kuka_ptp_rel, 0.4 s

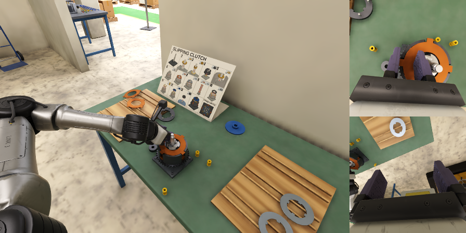R joints 129 7 -104 66 -52 99 -123, 534 1 436, 0 0 -100, 0 -100 0, 94. L joints 99 99 -111 133 -141 58 62, 411 487 127, 68 21 -70, 24 -97 -7, 29. Torso joints 305. Base. Camera 203 72 613, 39 65 -65, 86 -52 0

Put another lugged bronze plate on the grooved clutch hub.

R: PTP_REL {A1 0.01, A2 0.03, A3 0.00, A4 0.09, A5 0.02, A6 -0.02, A7 0.05}
L: PTP_REL {A1 -0.01, A2 0.09, A3 0.05, A4 -0.01, A5 0.14, A6 -0.03, A7 -0.12}
L: GRIP(44.3)
